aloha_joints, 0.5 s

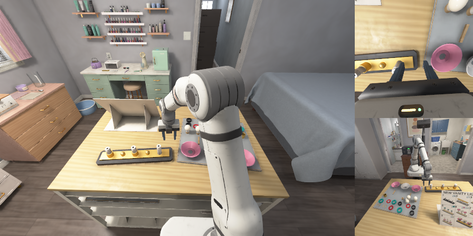R joints -25 27 105 0 49 19, 529 215 943, 0 0 -100, 10 -100 0, 50. Torso joints 471. Base. Camera 9 153 1514, 78 2 -63, 3 -100 0
[-0.429, 0.464, 1.826, 0.001, 0.854, 0.330, 0.46, 0.471, 0.000, 0.000, 0.000]

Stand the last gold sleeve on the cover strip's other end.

[-0.190, 0.451, 1.849, -0.007, 0.844, 0.097, 0.46, 0.471, 0.000, 0.000, 0.000]
